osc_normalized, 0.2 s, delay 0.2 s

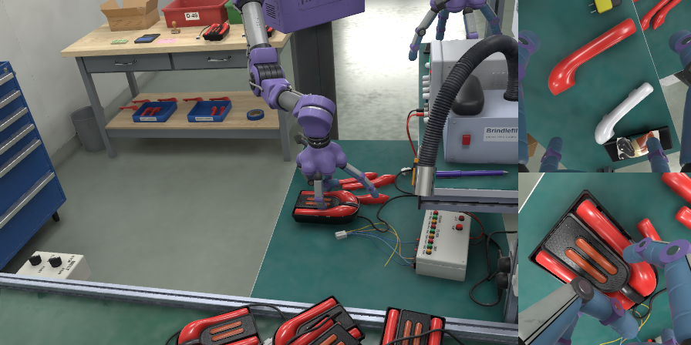R 671 -365 71, -3 4 -100, 65 76 1, 86, tips 0 34 122, 44 0 178, 0 140 161, -38 0 177. L 737 15 424, 0 0 -100, -36 -93 0, 195, tips 0 110 179, 110 0 179, 0 -110 179, -110 0 179. Camera 1725 -931 926, -80 29 -53, 41 90 -13

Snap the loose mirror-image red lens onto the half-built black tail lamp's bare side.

[-0.001, -0.003, 0.061, 0.000, 0.000, 0.000, 0.12, 0.000, 0.000, 0.000, 0.018, -0.001, 0.001, 0.000, 0.000, 0.000, 0.032, -0.008, -0.006, 0.000, -0.001, 0.000, 0.000, 0.000, 0.000, -1.00, 0.000, 0.000, 0.000, 0.000, 0.000, 0.000, 0.000, 0.000, 0.000, 0.000, 0.000, 0.000]
